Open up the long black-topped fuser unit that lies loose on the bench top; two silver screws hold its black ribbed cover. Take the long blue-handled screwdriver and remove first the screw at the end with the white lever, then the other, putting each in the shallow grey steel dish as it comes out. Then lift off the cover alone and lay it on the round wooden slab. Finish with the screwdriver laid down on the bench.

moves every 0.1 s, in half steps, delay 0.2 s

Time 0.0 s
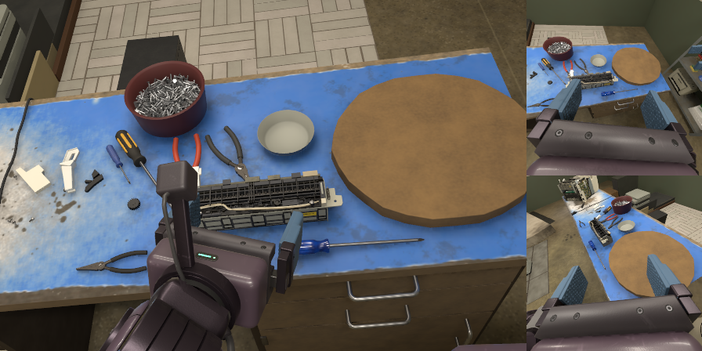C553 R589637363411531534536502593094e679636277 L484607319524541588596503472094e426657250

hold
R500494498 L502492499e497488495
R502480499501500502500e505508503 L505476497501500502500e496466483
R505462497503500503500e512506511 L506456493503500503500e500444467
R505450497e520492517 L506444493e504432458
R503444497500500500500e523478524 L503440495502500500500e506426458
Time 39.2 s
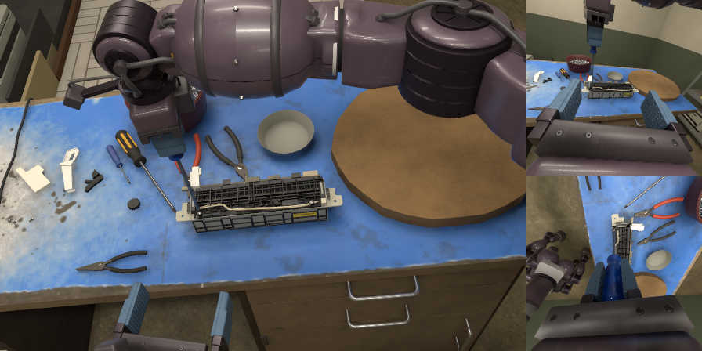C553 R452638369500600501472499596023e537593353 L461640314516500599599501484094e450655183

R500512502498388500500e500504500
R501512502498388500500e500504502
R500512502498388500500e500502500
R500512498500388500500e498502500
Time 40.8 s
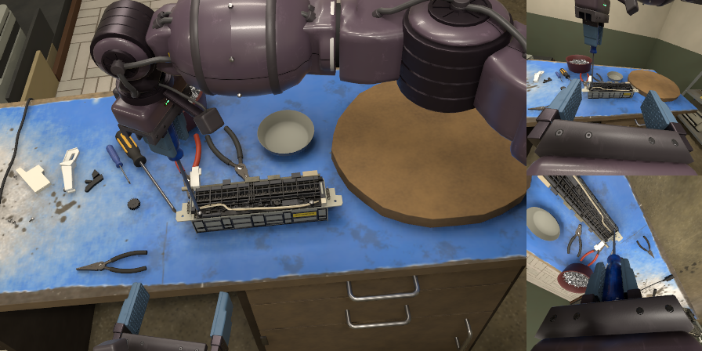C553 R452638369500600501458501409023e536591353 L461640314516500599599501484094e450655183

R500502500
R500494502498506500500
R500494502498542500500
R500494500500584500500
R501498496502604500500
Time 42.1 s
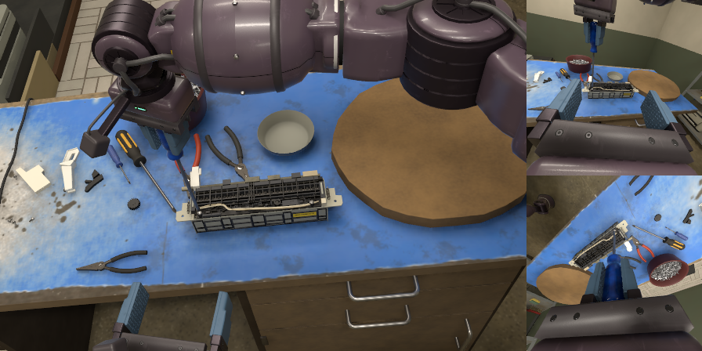C553 R452637368500600501412500548023e538591354 L461640314516500599599501484094e450655183

R499502498500608500500e500510498
R500500500500608500500
R500502498500608500500
R499502498500608500500
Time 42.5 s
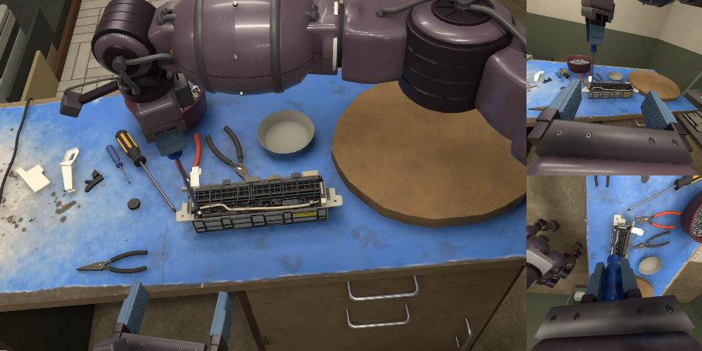C553 R452637369500600500474500597023e537592354 L461639314516500599599501484094e450655183

R500500500500608500500
R498500500500608500500
R502500500500608502500
R502500500500608502500
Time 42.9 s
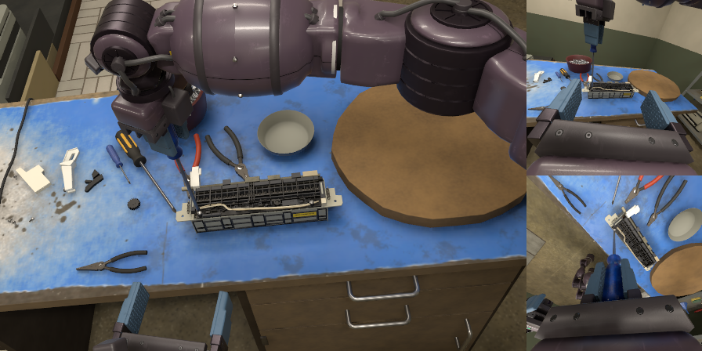C553 R452637368500600500544500590023e537593353 L461640314516500599599501484094e450655183

R500500500500610500500
R499500498500608500500
R498500500500608500500
R499500506498608500500e495510495
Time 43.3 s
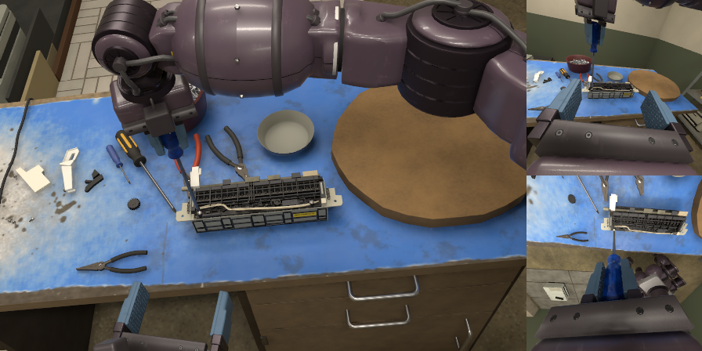C553 R452637368500600500598500520023e537593353 L461640314516500599599501484094e450655183

R497500503498608500500
R500502498500608500500
R501500496502608500500
R500500500500608500500
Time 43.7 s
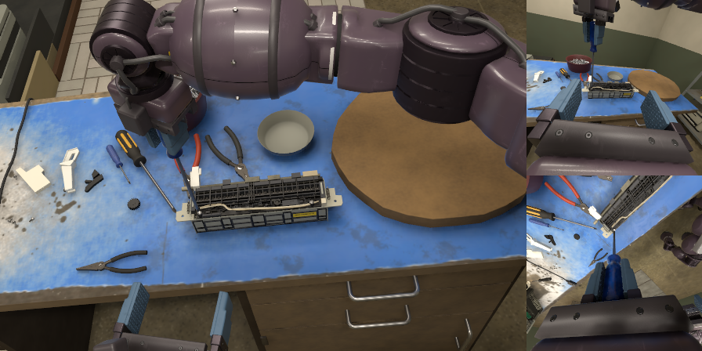C553 R451637369500600500582500443023e536595353 L460640314516500599599501484094e450656183

R497500503498602500500
R500502500500564500500
R502504499
R502508499
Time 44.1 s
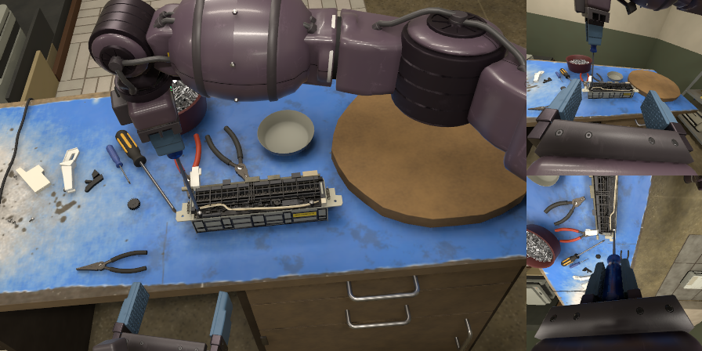C553 R451637369501600500520500402023e536596352 L460640314516500599599501484094e450656183

R498512500
R498512500
hold
R501512502498500501500
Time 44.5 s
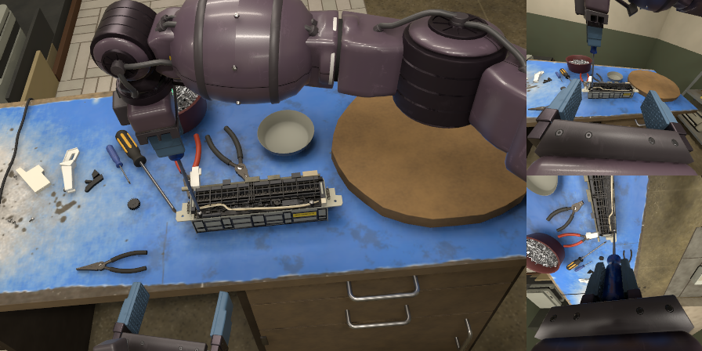C553 R451638368501600501517501401023e536596352 L461639314516500599599501484094e450655183

hold
R498512500500492500500
R498512500500454500500
R500512498500414500500
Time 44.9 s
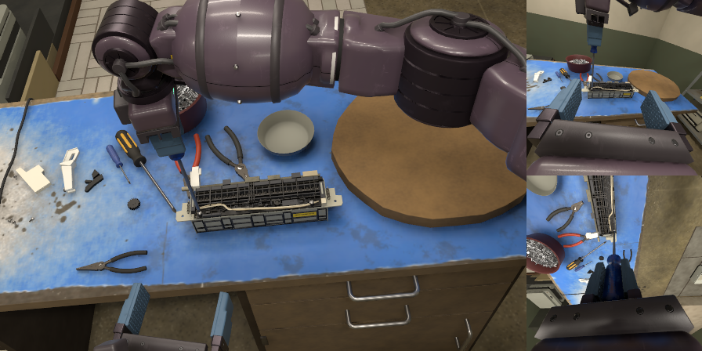C553 R452638369500600500517500402023e536596352 L461640314516500599599501484094e450655183

R500512502498394500500
R502512499500390500500
R500512498500388500500
R502512500500388500500
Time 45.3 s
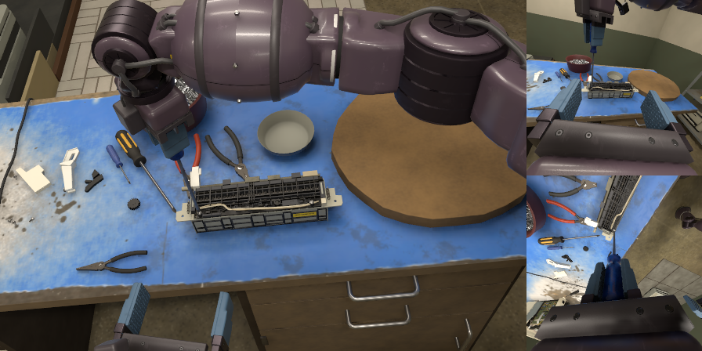C553 R452638369500600500571500429023e536595352 L461640314516500599599501484094e450656183

R498512501499388498500
R499512498500388498500
R500512498500388500500
R500512500498388500500
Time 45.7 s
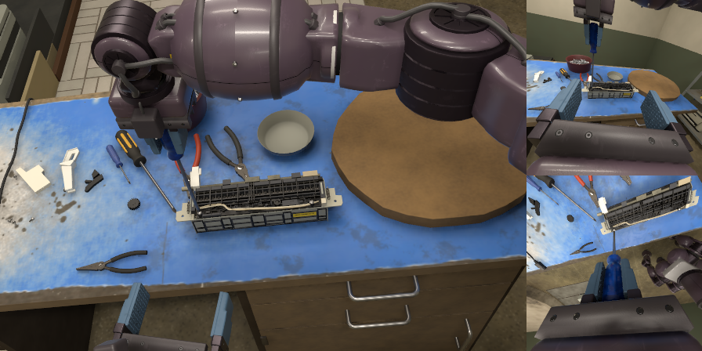C553 R452638368500600500600500493023e537594353 L461640314516500599599501484094e450656183

R501512502498390500500
R500512502498388500500
R501512502498388500500
R500512498500388500500
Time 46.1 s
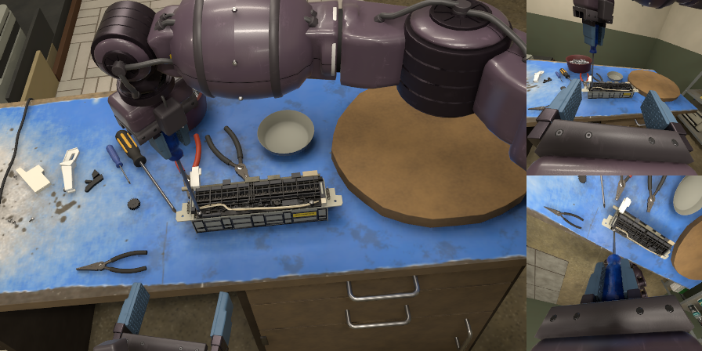C553 R452638368500600501567499574023e537593353 L461640314516500599599501484094e450656183

R500512498500388500500e504508501
R501512502498388500500e502510499
R501512502498388500500
R501512502498388500500
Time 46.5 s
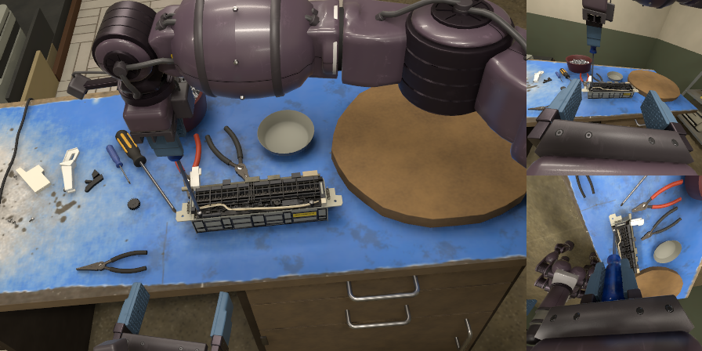C553 R452638368500600501492499600023e537592353 L461640314516500599599501484094e450655183

R499512498500388498500
R499512498500390498500
R501512502498388500500
R501512502498388500500
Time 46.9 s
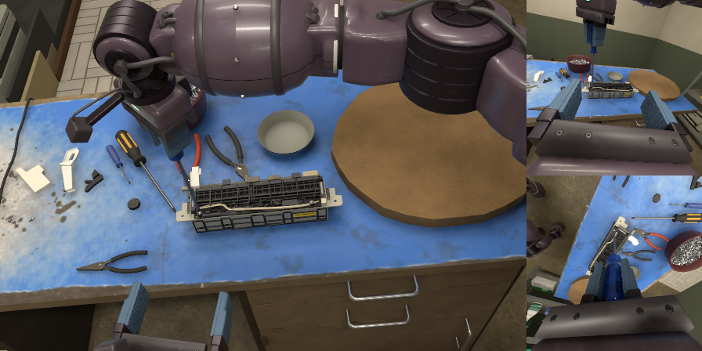C553 R452638368500600501422499562023e537592353 L461640314516500599599501484094e450655183

R498512501499388498500
R498512500500388498500
R499512498500388498500
R502512500500388500500
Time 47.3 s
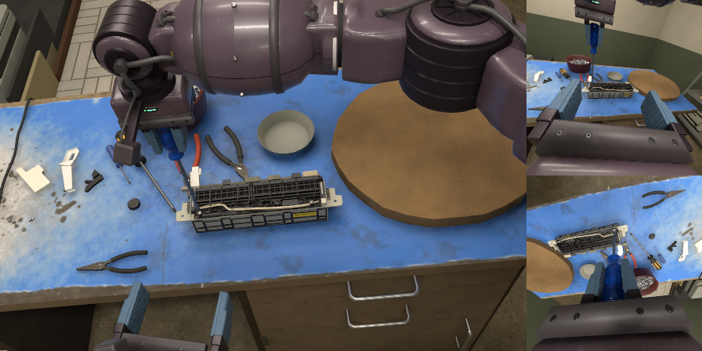C553 R452638369500600501401500486023e537591353 L461639314516500599599501484094e450655183

R500512502498388500500
R498512501499396498500
R498512500500434498500
R500512500500474500500
